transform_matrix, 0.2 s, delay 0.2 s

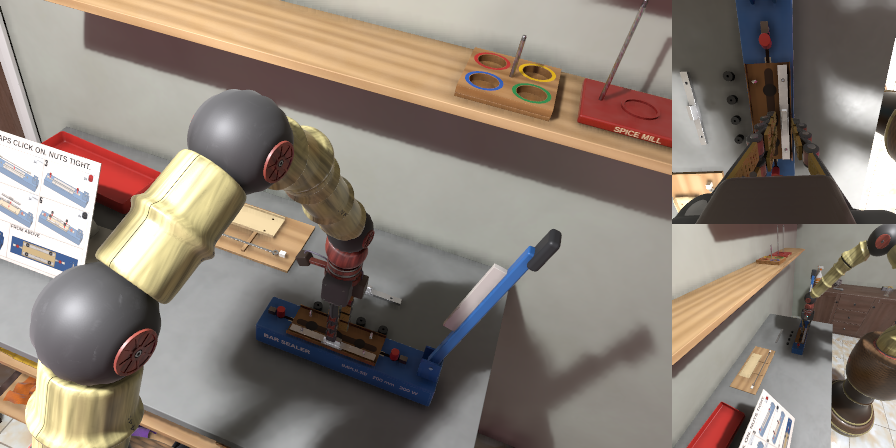R 572 -94 124, 0 0 -100, -100 -7 0, 24. Base. Camera -121 -322 1081, 69 25 -68, 42 -90 9
matrix: 0.070 -0.998 0.000 0.572 -0.998 -0.070 -0.001 -0.094 0.001 0.000 -1.000 0.124; gripper: 0.024
base: 0.000 0.000 0.000

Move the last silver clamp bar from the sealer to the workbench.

matrix: 0.070 -0.998 -0.002 0.571 -0.998 -0.070 -0.001 -0.094 0.001 0.002 -1.000 0.117
